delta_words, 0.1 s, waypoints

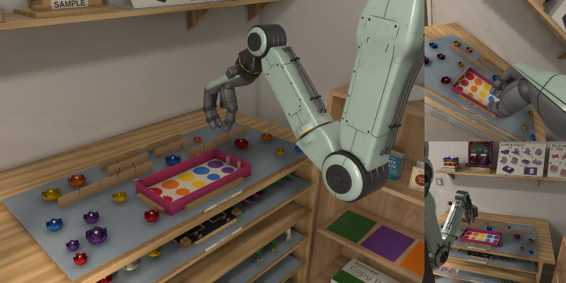R 23 391 983, 0 100 0, -67 0 74, 20, tips 20 36 149, 30 76 150, 8 76 150, -13 48 80. Base. Camera 1506, 0 41 91, 100 0 0

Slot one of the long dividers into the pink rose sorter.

R right 0 tipaway 0 close 1t500500500i500500500m500500500r500500500 B550500501
